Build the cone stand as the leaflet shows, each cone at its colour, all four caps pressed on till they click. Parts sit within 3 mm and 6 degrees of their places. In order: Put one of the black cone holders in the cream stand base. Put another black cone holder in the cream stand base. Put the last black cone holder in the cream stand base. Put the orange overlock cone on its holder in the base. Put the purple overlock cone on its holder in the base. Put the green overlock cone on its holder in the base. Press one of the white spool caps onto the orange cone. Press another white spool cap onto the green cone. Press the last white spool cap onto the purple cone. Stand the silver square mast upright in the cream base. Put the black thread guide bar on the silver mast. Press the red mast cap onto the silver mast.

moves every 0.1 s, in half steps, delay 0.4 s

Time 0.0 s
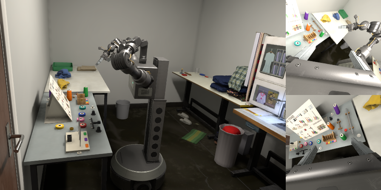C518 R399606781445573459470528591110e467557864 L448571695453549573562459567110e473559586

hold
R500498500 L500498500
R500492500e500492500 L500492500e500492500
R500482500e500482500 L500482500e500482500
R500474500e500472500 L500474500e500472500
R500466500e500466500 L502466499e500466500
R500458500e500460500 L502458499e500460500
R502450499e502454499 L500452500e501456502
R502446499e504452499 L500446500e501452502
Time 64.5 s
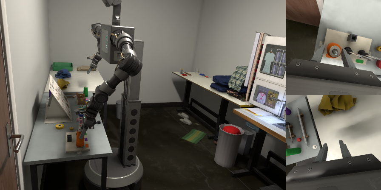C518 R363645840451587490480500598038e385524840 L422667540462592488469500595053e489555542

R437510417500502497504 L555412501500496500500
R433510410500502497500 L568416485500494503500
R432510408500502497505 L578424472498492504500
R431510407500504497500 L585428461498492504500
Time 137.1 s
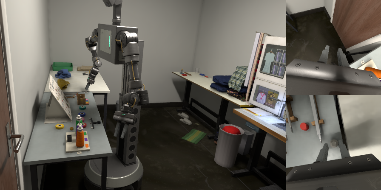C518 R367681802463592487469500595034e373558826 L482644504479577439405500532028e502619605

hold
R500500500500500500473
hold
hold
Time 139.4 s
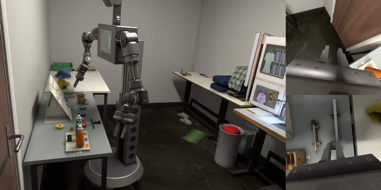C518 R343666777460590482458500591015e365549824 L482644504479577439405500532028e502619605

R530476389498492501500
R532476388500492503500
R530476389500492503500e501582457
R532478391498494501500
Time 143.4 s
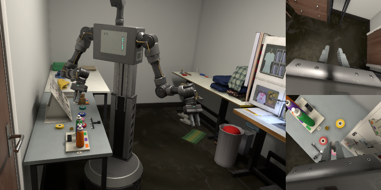C518 R392647624487588455404500528015e351615708 L596644557520577439405500468028e551618649

hold
L500500500
hold
hold
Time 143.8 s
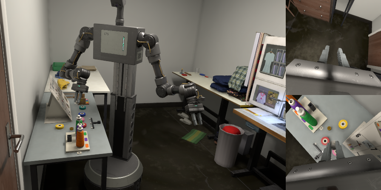C518 R394647622489588455403500525015e351615704 L601644561523577440407500464028e552619652

hold
R508498478498502501500
R519494453497504500500
R532490429496506501500
R544488415496506501500
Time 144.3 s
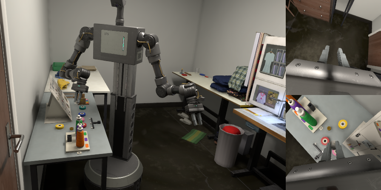C518 R394647622488588455403500525015e350615704 L601644561523577440407500464028e552619652

R547486406497508503500
R551488408500508500500
R551486408502508499500
R550486407503508497500
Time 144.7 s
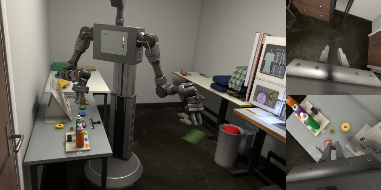C518 R397646614487588454404500528015e354616696 L601644561523577440407500464028e552619651

R547488406506508498500
R544490406507508496500
R540492410509508495500
R535494417509506495500
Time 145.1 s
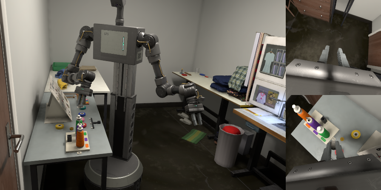C518 R407644595484587454406500533015e367617676 L601644561523577440407500464028e552619652

R524504431507504496500
R512516449506502498500
R499524467502502499500
R495524481
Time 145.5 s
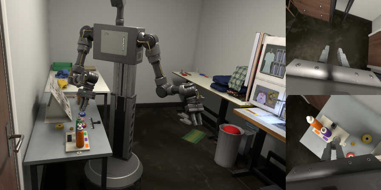C518 R416642575483590460408500538015e383614659 L601644561523577440407500464028e552619652

R495516491
hold
hold
hold
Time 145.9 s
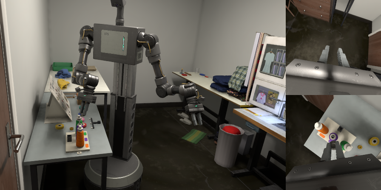C518 R420644563484592465409500541015e392609650 L601644561523577440407500464028e552619652

R498500501
hold
hold
hold
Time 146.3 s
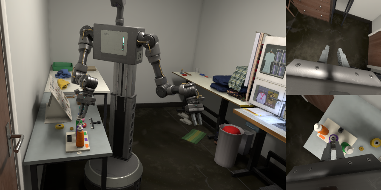C518 R419646562484592464409500541015e391609649 L601644561523577440407500464028e552619652

R492504484
R484510469
R486514470
R493518485
R498520494
R499522498
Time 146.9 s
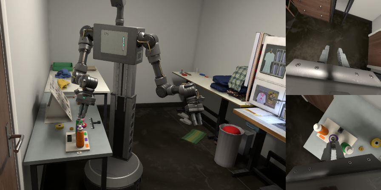C518 R418647561484592464409500541015e391609649 L601644561523577440407500464028e552619652

hold
R498506501
hold
hold
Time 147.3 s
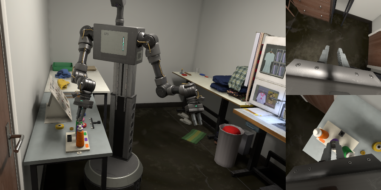C518 R416650557484592464409500541015e392607647 L601644561523577440407500464028e552619652

hold
R500512500
R500524500
R500528500
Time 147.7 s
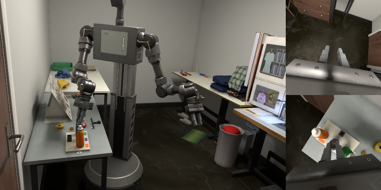C518 R416652557484592464409500541015e392607647 L601644561523577440407500464028e552619652

R498538501
R498540501
hold
hold
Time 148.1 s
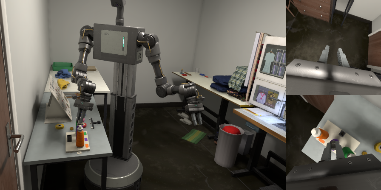C518 R416653557484592463409500541015e392607647 L601644561523576440407500464028e552618652

R498526501
R498516501
R498506501
R498496501
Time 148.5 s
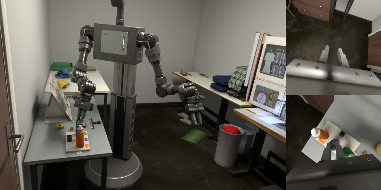C518 R416654557483591462409500541015e391607647 L601644562523576440407500464028e552618652

R498494501
hold
hold
R500496500500500500513
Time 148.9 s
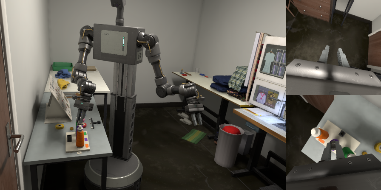C518 R416654557484592463409500541015e391607647 L601644561523577440407500464028e552619652

R500498500
hold
hold
hold
hold
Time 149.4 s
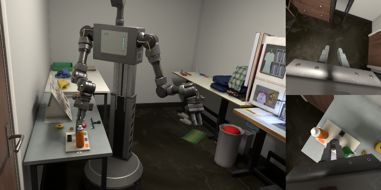C518 R416654557484592464409500541015e392607647 L601644561523577440407500464028e552619651

R498502501
hold
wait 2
R503476510
R505456525
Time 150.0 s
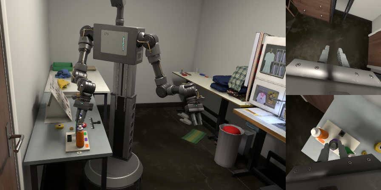C518 R416653557484592464409500541028e392607647 L601644561523577440407500464028e552619651

R495460556502502499500
R482480588504504499500
R473496608504506499500
R468504612504506499503e455538581
R465510612504506499500
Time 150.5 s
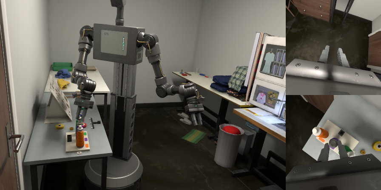C518 R417649559484592464409500541028e391608648 L601644561523577440407500464028e552619652

R463512609506508498500
R460512608506508498500
R458512610504508499500
R457512611504508499500
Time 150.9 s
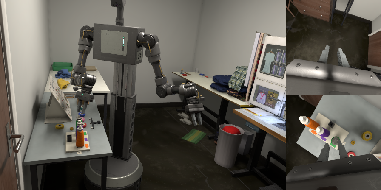C518 R413646576484593466410500543028e385616663 L601644561523577440407500464028e552619651

R457512611506508498500e447504596
R456512609505508496503e447498596
R456512607503508497500e448492597
R457512608504510499500e451486600
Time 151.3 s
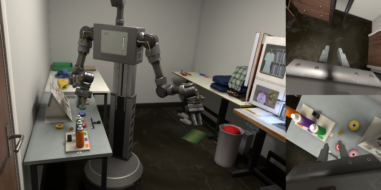C518 R405648601484594470412500548031e375621681 L601644561523577440407500464028e552618652

R459510607506510498500e451476598
R456512607506510498500e449468599
R454512608506510498500e446460601
R456512607506510498500
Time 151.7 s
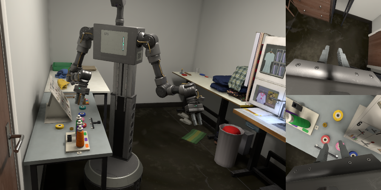C518 R397650621484595473415501552034e365621701 L601644561523577440407500464028e552619652

R457510605505510496503
R457510605503510497500
R457510608503510497500
R457510608506512498500
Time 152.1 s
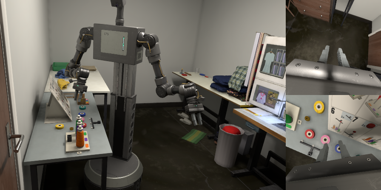C518 R388653646484596478419500559034e354615722 L601644561523577440407500464028e552619652

R456512607506514498500
R457510605505512496500e450398565
R457510608505512496503e461394566
R459510607505514496500e472396560
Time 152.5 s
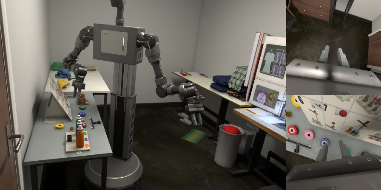C518 R379655668485597481424501565037e343600742 L601644561523577440407500464028e552619651

R457512608505514496504e469396544
R457512605505514496500e460402518
R459512607505514496500e444410486
R459512607505516496500e440426459
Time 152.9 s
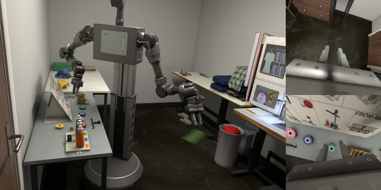C518 R371657691486598486430500571037e333579756 L601644561523577440407500464028e552619651

R459514607505516496500e444442448
R460516608505516496500e455456452
R461516607503516495503e468468461
R464518610503516495500e480482473
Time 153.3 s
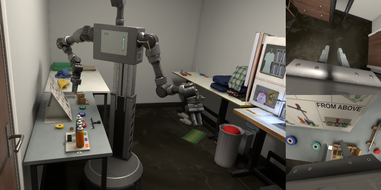C518 R362660713488599490438500578041e324559760 L601644561523577440407500464028e552618652

R464518610505516493504e489492480
R467520608505516493500e495498491
R469522606505518493500e504504505
R471524607503518495500e511510517
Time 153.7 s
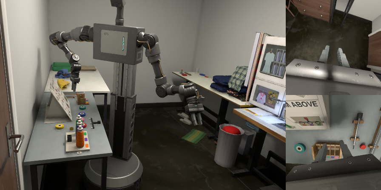C518 R354663735491599494447501585041e315549751 L601644561523577440407500464028e552618652

R474524607503516495500e515516521
R477522594503514495500e515520518
R480520579505512496500
R483514561503510497500
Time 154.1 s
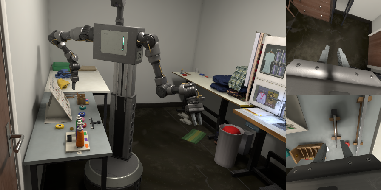C518 R348667757495600497458501591045e313548749 L601644561523577440407500464028e552618651

R489510543502508499500
R494506524
hold
hold
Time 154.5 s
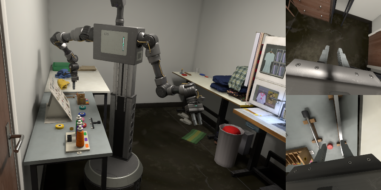C518 R343672777499600499468500595045e317552753 L601644561523577440407500464028e552619651

hold
hold
hold
R500520500500500500495
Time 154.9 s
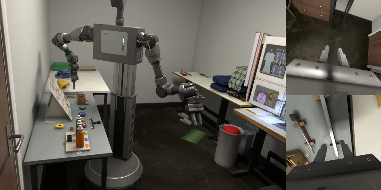C518 R341673783500600500471500596045e318553755 L601644561523577440407500464028e552619651

R500540500500500500491
R502550499
R500548497
R502542499
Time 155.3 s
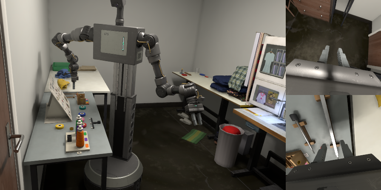C518 R341673783500600500471500596045e318553755 L601644561523577440407500464028e552619651

R500534500
R500520500
hold
hold
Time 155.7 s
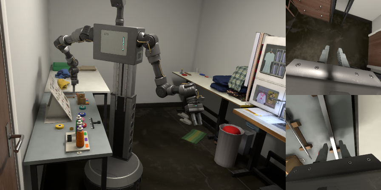C518 R341683783500600500471500596036e322559757 L601644561523577440407500464028e552619651

R498498501502500499471
hold
R500500500
hold
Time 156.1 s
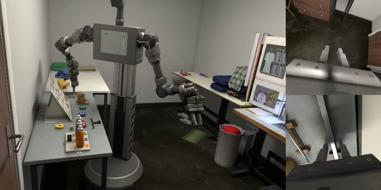C518 R341687783500600500471500596036e324563758 L601644561523577440407500464028e552619651

hold
hold
R500500500500500500495
hold
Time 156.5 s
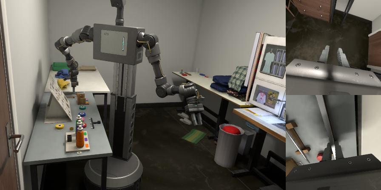C518 R341687783500600500471500596011e324562758 L601644561523577440407500464028e552619651

hold
R500474500
R502448499
R504436492499502498500
R506442482499506496500
R503462485
hold
R500498500500500500500
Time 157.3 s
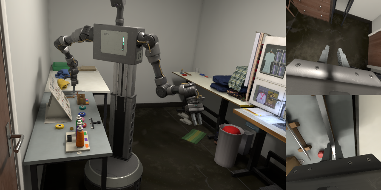C518 R341682783500600501471499596011e321559757 L601644561523577440407500464028e552619651

hold
hold
B500500496
B500500483
